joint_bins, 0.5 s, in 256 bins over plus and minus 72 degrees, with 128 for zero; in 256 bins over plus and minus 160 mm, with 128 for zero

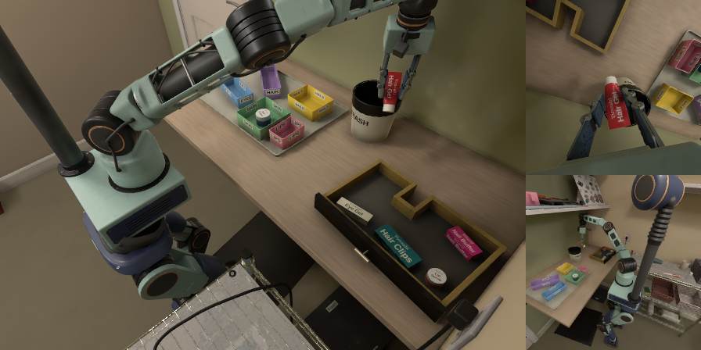R joints 46 59 52 43 143 -87 130, 633 -290 218, 10 7 -99, -60 80 0, 38. Torso joints 364. Base. Camera -81 -650 712, 41 54 -73, 75 -65 -7

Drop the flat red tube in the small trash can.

120 128 128 128 129 133 141 60 128 128 128 128
